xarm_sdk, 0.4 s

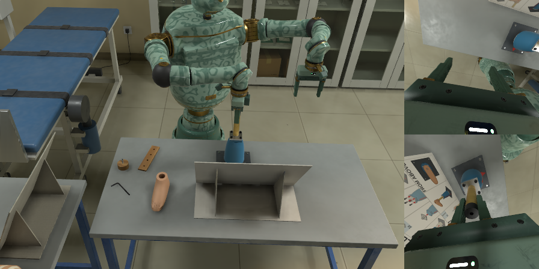R 487 -34 980, 1 1 -100, -84 54 0, 24. L 541 261 1063, 1 0 -100, -43 -90 0, 85. Base. Camera 1544 -666 1868, -71 32 -62, 40 92 1
right.set_servo_cartesian([486.9, -34.4, 979.6, -179.7, 0.8, -123.0])
right.set_gripper_position(187)
left.set_servo_cartesian([541.1, 261.0, 1062.6, -179.8, -0.4, -25.3])
left.set_gripper_position(656)
base.move(0.0, 0.0, 0.0)

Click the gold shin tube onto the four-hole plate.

right.set_servo_cartesian([486.8, -34.7, 966.8, -179.7, 0.7, -122.9])
right.set_gripper_position(0)
left.set_servo_cartesian([540.9, 260.9, 1062.7, -179.7, -0.4, -25.3])
base.move(0.1, 0.1, 0.0)
